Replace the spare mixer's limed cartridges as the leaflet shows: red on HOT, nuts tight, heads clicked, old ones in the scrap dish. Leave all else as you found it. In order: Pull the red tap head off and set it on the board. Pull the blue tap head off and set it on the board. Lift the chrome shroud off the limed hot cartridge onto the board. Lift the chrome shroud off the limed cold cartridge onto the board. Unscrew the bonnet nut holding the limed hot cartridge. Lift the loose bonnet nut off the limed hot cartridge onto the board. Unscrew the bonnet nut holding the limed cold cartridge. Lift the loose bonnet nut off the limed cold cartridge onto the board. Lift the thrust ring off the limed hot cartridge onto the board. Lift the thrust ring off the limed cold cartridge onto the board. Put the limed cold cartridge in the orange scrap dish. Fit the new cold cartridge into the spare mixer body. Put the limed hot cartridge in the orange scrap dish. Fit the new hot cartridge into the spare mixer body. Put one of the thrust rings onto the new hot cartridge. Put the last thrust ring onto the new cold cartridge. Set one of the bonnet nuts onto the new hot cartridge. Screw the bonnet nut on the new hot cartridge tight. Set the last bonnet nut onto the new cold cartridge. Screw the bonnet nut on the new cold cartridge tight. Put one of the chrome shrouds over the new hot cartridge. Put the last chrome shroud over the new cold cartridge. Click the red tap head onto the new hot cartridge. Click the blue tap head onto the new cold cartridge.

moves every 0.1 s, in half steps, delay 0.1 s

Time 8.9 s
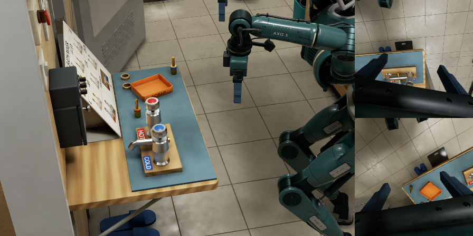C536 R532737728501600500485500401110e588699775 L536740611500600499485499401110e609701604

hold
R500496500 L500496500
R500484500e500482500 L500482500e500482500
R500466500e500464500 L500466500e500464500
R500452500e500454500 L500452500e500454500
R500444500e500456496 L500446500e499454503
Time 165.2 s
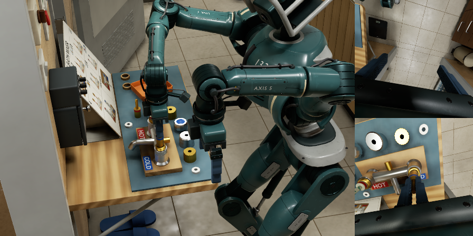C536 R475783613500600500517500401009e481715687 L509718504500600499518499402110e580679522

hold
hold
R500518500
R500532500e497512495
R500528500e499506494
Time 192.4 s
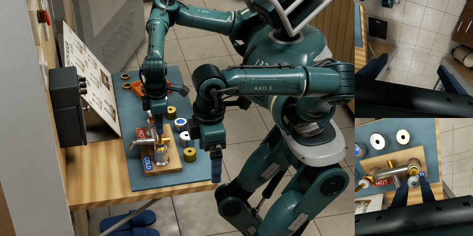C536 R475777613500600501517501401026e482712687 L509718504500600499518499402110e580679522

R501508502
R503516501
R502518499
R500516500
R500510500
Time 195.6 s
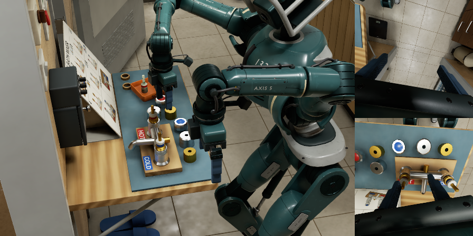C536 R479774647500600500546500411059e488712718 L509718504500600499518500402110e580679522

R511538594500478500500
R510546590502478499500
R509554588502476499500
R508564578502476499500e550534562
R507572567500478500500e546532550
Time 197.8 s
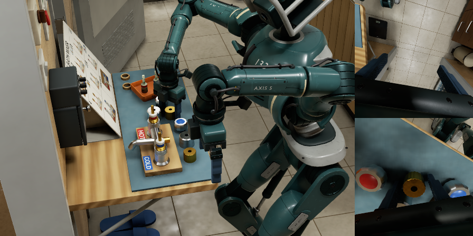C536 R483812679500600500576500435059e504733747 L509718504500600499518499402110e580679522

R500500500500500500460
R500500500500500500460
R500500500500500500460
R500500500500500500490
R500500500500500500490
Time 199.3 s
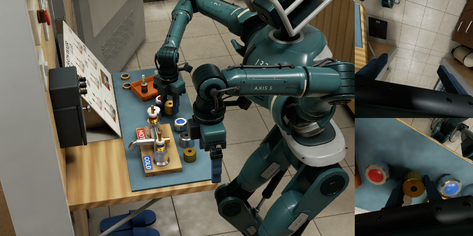C536 R483805679500600500576500435042e506731748 L509718504500600499518499402110e580679522

R496408489502470499500
R488402474500462500500
R482406462500460500500
R473418442500460500500
R467432427500460500500e449454432
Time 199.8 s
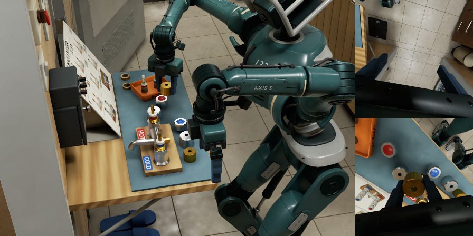C536 R480781673500600500592500460042e504722745 L509718504500600499518499402110e580679522

R460454415500460500500
R457474412501462502500
R463504424501462502500
R474524444500464500500
R486520471498476501500
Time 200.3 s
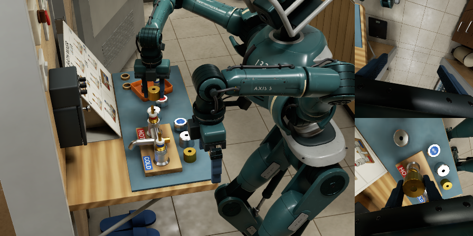C536 R470774652501600501600500495042e490715725 L509718504500600499518499402110e580679522

R494508489
hold
hold
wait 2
R501518502
R501536502
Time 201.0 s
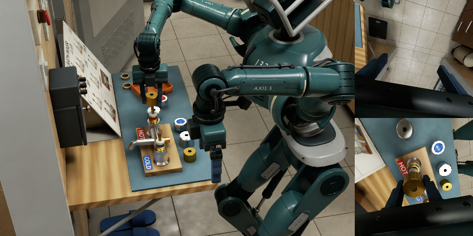C536 R469776649500600500600500502042e488716722 L509718504500600499518499402110e580679522

R500544500
R500540500
R500532500
R498520501
R500510500
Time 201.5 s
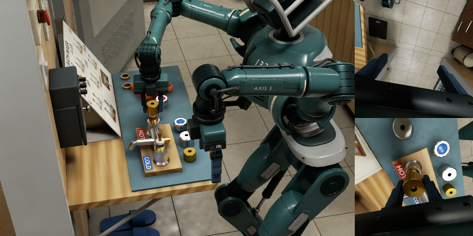C536 R469786650500600501600500502042e487721722 L509718504500600499518499402110e580679522

R500502500
hold
hold
R500508500e500498500
R500518500e498502496
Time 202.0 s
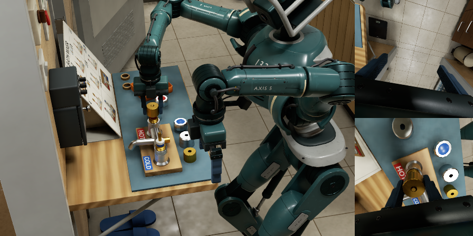C536 R469787650500600500600500502042e487722722 L509718504500600499518499402110e580679522

R502522499e497504495
R502520499
R500516500
R500510500500508500500
R501506502500546500500
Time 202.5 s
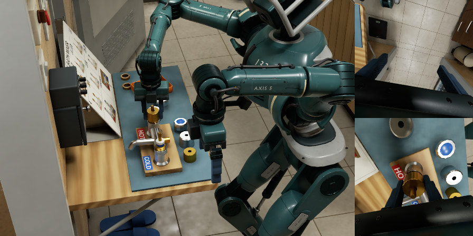C536 R469792649500600500600500501042e486723721 L509718504500600499518499402110e580679522

R501502502500588500500
R501502502500610500500e500494496
R501502502500614500500
R501502502500614500500
R501502502500612500500e500496500
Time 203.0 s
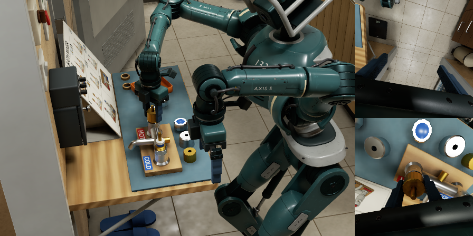C536 R469792650500600501568500426042e486723721 L509718504500600499518499402110e580679522

R501502502499612498500
R501502502499614498500
R501502502499614498500e501494497
R503502501497614499500
R503502501497614499500
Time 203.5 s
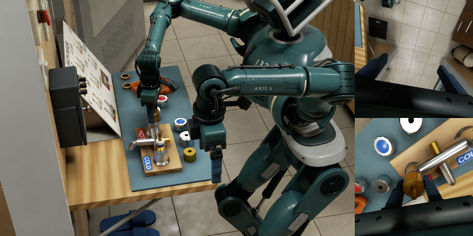C536 R469792650500600501472501404042e486721721 L509718504500600499518499402110e580679522

R502502499497614499500e502496504
R502502499498616501500
R502502499498610501500
R500502500498584501500e502496504
R500502500498554501500
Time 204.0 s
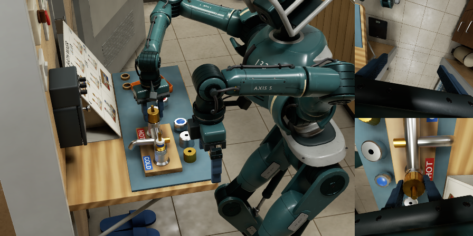C536 R469793650501600501404501472042e486720720 L509718504500600499518499402110e580679522

R500502500498528501500
hold
hold
R500502500498500501511
hold
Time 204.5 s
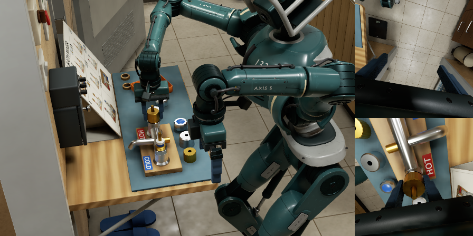C536 R469793650501600501401501490042e487720720 L509718504500600499518499402110e580679522

hold
hold
R499500498500492500500
R500500500500454500500
R500500500500412500500e500500500
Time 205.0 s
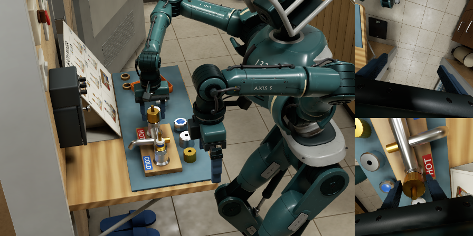C536 R469793650501600500401501484053e487720721 L509718504500600499518499402110e580679522

R500500500501392502500
R500500500501388502500
R500500500500388500500e499506498
R500500500500388500500
R500500500500388500500
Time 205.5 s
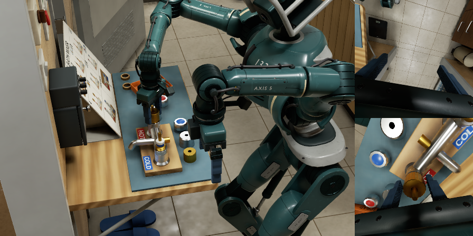C536 R469793650500600500457500409053e487721721 L509718504500600499518499402110e580679522

R500500500500386500500e499504498
R500500500500388500500
R500500500501388502500
R500500500501388502500e499502498
R500500500502388499500
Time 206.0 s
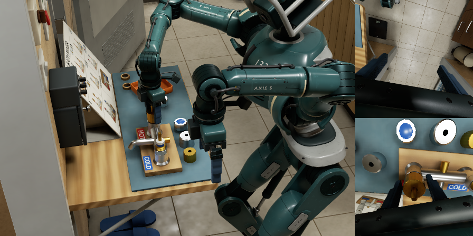C536 R469793650500600500556500417053e486723721 L509718504500600499518499402110e580679522

R500500500502388499500
R500500500500388500500e500502500
R500500500501390502500
R500500500501388502500
R500500500500388500500
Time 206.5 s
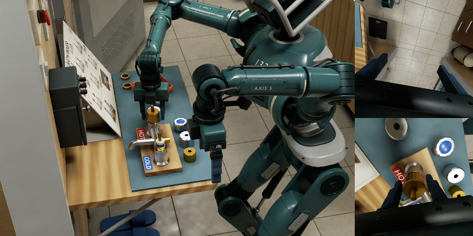C536 R469793650500600501600500504053e486723721 L509718504500600499518499402110e580679522

R498500501500388500500e500502500
R500500500500388500500
R500500500500388500500
R500500500500388500500e500502500
R500500500501388502500
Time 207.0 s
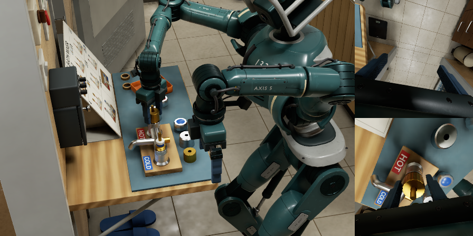C536 R469793650500600500549500587053e486725722 L509718504500600499518499402110e580679522

R500500500501388502500
R501500502500388500500e501502502
R500500500500388500500
R500500500500388500500
R500500500500388500500e500502500
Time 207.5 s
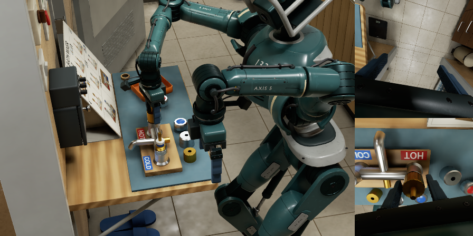C536 R469793650500600500451500587053e486725722 L509718504500600499518499402110e580679522

R500500500500396500500
R500500500500432500500
hold
hold
R500500500500500500482
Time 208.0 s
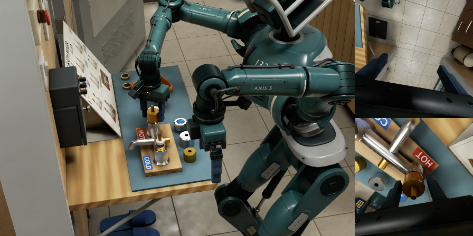C536 R469793650501600500410500544053e486726722 L509718504500600499518499402110e580679522

hold
hold
hold
hold
hold
R500500500500544500500
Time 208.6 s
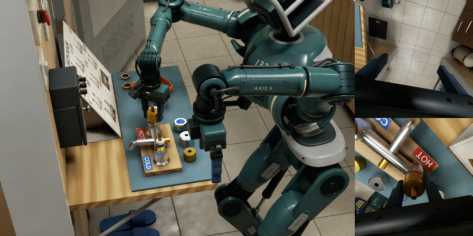C536 R469793650501600500410501544042e486726722 L509718504500600499518499402110e580679522

R500500500500588500504e501492502
R500500500500608500500
R498500501500610500500
R498500501500608500500
R498500501500610500500e501494502
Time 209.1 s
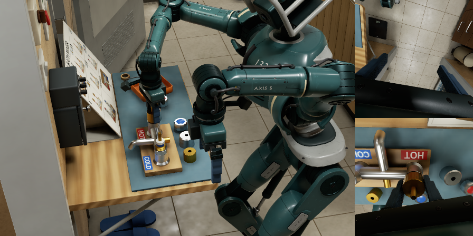C536 R469793650500600500470500595042e486726722 L509718504500600499518499402110e580679522

R498500501500610500500
R498500501500610500500
R498500501500610500500e500496500
R498500501498610501500
R499500503498608501500
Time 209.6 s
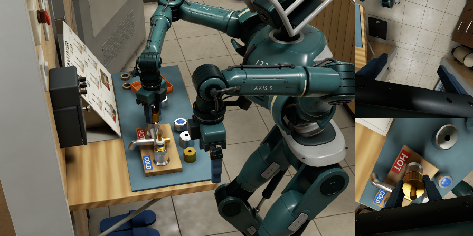C536 R469793650500600501563499578042e486725721 L509718504500600499518499402110e580679522

R499500503498610501500e502496504
R499500503498610501500
R499500503498610501500e502490499
R499500503498610501500
R499500503498608501500
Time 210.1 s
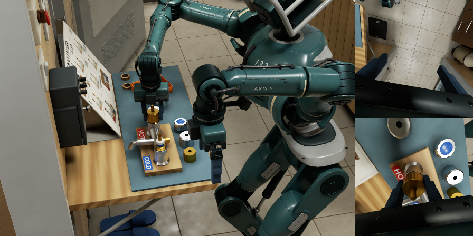C536 R469793649500600501599500489042e486724721 L509718504500600499518499402110e580679522

R501500502498610501500
R502500504500610500500e502494504
R502500504500610500500
R502500504500608500500
R501500502500608500500e501496502
